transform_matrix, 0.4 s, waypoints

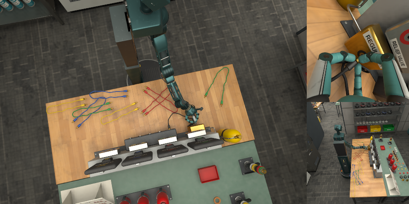R 288 -604 49, 21 -85 -48, -85 -41 35, 14, tips 0 -16 138, 9 5 136, -17 10 138. Base. Camera -59 -564 1482, 3 14 -99, 98 -21 0
matrix: 0.489 -0.846 0.214 0.288 -0.331 -0.407 -0.851 -0.604 0.807 0.346 -0.479 0.049; gripper: 0.014; thumb: 0.000 -0.016 0.138; index: 0.009 0.005 0.136; middle: -0.017 0.010 0.138
base: 0.000 0.000 0.000

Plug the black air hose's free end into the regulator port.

matrix: 0.492 -0.842 0.220 0.287 -0.328 -0.413 -0.850 -0.611 0.806 0.346 -0.480 0.050; gripper: 0.000; thumb: 0.000 -0.013 0.136; index: 0.009 0.005 0.135; middle: -0.012 0.007 0.136
